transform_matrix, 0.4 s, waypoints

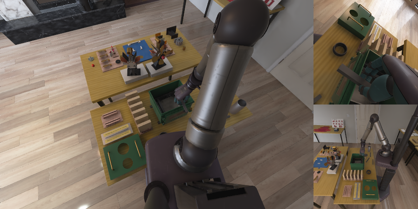R 373 -69 271, 4 -21 -98, -18 96 -21, 10, tips 15 35 124, 23 60 125, 6 60 125, -10 43 56, -22 42 51. Base. Camera 6 144 982, 46 -7 -88, -14 -99 0
matrix: -0.983 -0.180 0.036 0.373 -0.183 0.961 -0.209 -0.069 0.003 -0.212 -0.977 0.271; gripper: 0.010; thumb: 0.015 0.035 0.124; index: 0.023 0.060 0.125; middle: 0.006 0.060 0.125; ring: -0.010 0.043 0.056; little: -0.022 0.042 0.051
base: 0.000 0.000 0.000

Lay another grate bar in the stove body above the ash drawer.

matrix: -0.963 -0.251 0.097 0.478 -0.270 0.900 -0.342 -0.082 -0.002 -0.356 -0.934 0.237; gripper: 0.000; thumb: 0.016 0.053 0.117; index: 0.022 0.051 0.122; middle: 0.005 0.050 0.121; little: -0.021 0.041 0.051
